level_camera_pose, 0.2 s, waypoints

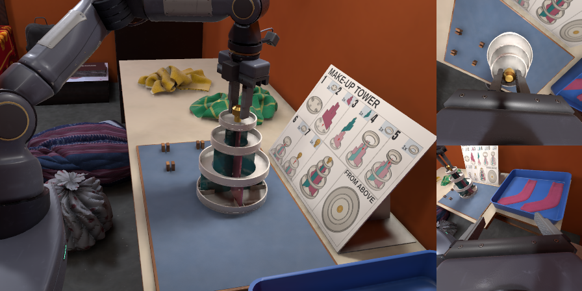R -18 326 163, 57 52 63, 69 11 -72, 110. L 65 368 813, -1 100 1, 64 1 -77, 26. Camera 600, 3 49 87, 100 -5 0
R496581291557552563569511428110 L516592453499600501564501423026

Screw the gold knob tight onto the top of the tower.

R495581291557552563569511428110 L516592453500600501524501403036
